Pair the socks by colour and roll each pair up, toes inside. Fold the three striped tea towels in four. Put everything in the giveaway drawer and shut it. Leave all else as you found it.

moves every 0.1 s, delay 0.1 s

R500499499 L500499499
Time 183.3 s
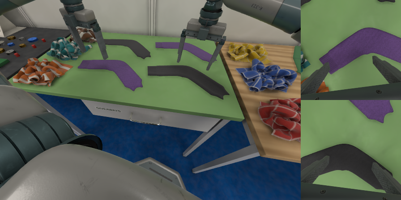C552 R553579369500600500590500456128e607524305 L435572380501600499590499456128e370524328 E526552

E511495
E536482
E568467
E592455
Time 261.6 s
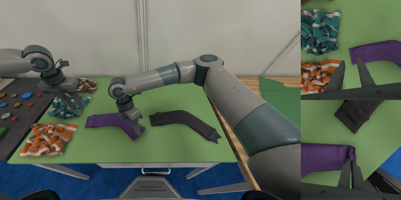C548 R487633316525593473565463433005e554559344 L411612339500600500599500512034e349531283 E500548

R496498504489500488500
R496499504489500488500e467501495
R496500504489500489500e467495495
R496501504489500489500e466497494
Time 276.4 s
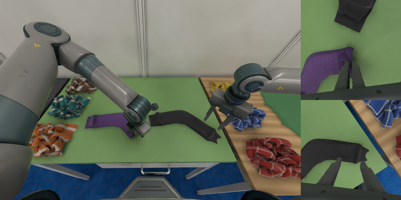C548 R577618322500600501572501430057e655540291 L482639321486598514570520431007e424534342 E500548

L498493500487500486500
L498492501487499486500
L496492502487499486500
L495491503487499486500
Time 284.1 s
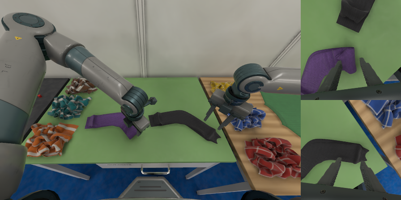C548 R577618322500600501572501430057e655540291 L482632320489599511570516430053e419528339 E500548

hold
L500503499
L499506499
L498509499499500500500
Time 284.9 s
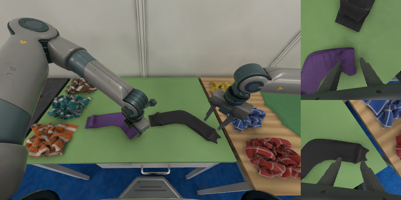C548 R577618322500600501572501430057e656540291 L482636320489599510570515430053e419532340 E500548

L498507500
L498506500
L498505500
L499505500
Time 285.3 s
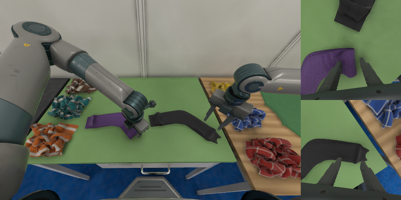C548 R577618322500600501572501430057e656540291 L482638321489599510570515430053e419533340 E500548

L499505499
L499504499
L499503499
hold
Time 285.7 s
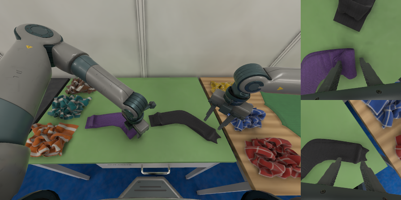C548 R577618322500600501572501430057e656540291 L482640321489599510570515430053e419535341 E500548

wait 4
L499500499
L498500499e498498500
Le498498500
hold
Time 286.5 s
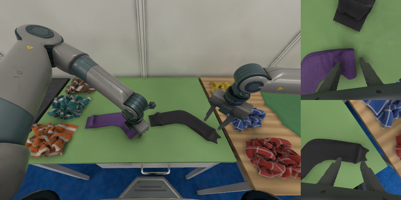C548 R577618322500600501572501430057e656540291 L482640321489599510570515430053e419535341 E500548

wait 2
L499500500
L500501500
L500502500501500499500
hold
L499502501501499500493
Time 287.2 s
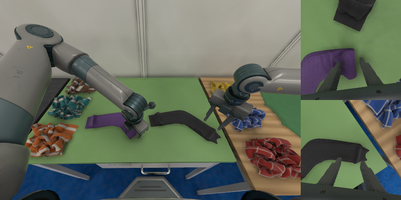C548 R577618322500600501572501430057e656540291 L482640321489599511570515430053e418535341 E500548

L497501502502499501500
L496501503503500503492
L495500504505500504500
L495500504506500505490
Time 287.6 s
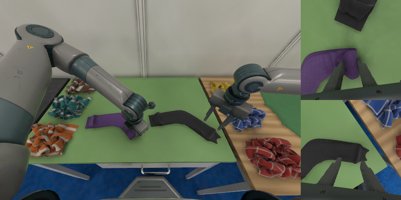C548 R577618322500600501572501430057e656540291 L481640322488598512570517430038e420535341 E500548

L494500505508500506500
L494500504507500506490
L494500504506500506490
L494499504504500504492
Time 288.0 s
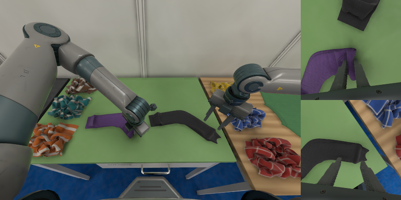C548 R577618322500600501572501430057e655540291 L480640323481596519568527432019e426534342 E500548

L494498504
L495498504501500501491
L496499502501500500494
L498500500
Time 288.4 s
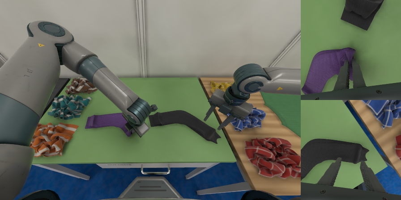C548 R577618322500600501572501430057e655540291 L478640324479595522567531433009e427534342 E500548

hold
L499501499
hold
hold
